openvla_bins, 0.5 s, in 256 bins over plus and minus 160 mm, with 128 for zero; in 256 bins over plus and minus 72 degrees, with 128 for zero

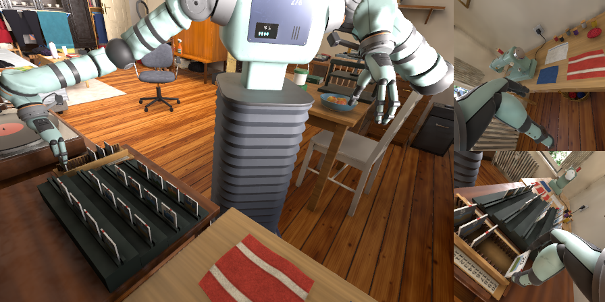R -474 16 641, -12 83 55, 76 43 -49, 31, tips 13 9 105, 13 67 105, 5 38 53. L 299 -90 488, -7 85 52, -13 -53 84, 81, tips 13 10 103, 18 -89 104, 3 -90 105. Base. Camera 1217, 7 -85 -52

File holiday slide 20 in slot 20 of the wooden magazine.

125 137 135 126 129 126 50 128 128 128 128 128 128 128 128 128 128 128 128 128 128 128 255 128 128 128 128 128 128 128 128 128 128 128 128
